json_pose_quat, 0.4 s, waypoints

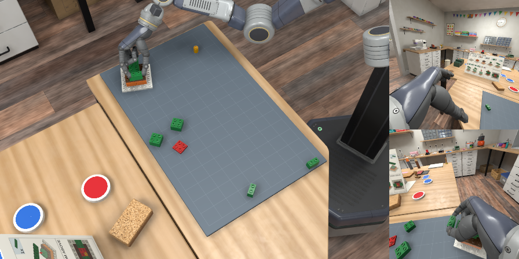R 543 -596 101, 45 50 -74, 75 -66 0, 15, tips 15 26 124, 15 67 125, 6 45 63, -10 42 56, -22 41 51. L 427 104 286, 51 -57 -64, -85 -42 -30, 96, tips 15 12 123, 21 -106 124, 4 -106 125, -13 -107 122, -28 -104 102. Base. Camera 1055 90 1125, -39 -35 -85, -63 78 -4
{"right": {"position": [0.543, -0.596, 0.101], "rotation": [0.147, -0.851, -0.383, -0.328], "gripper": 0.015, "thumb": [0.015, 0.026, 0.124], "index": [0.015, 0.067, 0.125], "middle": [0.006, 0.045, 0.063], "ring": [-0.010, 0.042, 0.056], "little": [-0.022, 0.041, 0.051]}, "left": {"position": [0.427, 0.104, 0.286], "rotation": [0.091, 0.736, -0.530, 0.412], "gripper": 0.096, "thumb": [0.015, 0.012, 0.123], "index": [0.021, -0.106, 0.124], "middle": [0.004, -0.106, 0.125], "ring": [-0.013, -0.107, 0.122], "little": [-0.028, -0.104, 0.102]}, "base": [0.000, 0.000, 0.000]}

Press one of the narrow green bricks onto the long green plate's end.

{"right": {"position": [0.537, -0.614, 0.094], "rotation": [0.145, -0.854, -0.376, -0.329], "gripper": 0.000, "thumb": [0.015, 0.039, 0.121], "index": [0.017, 0.054, 0.122], "little": [-0.022, 0.042, 0.051]}, "left": {"position": [0.427, 0.105, 0.286], "rotation": [0.091, 0.736, -0.530, 0.413]}}
